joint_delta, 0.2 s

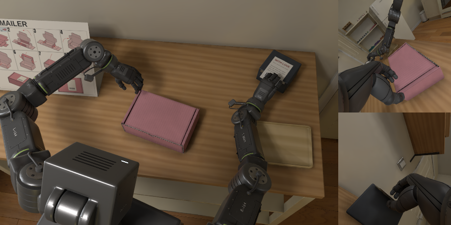R joints 55 11 -75 34 -65 -49 134, 773 -195 77, 86 -20 -47, 46 -11 88, 13, tips 13 27 105, 18 52 105, 3 52 106, -10 52 102, -23 54 92. L joints 57 57 -56 89 107 -73 -61, 510 245 132, 0 -6 -100, -12 99 -6, 35, tips 13 -16 104, 18 -63 106, 4 -63 105, -11 -64 102, -23 -65 92. Torso joints 770. Base. Camera 38 -197 1140, 39 24 -89, 42 -91 -6

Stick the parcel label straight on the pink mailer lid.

R500500500500500500499491t500505500i500494500m500494500r500494500l500495500 Lt500500500i500500500m500500500l500500500 B500500500
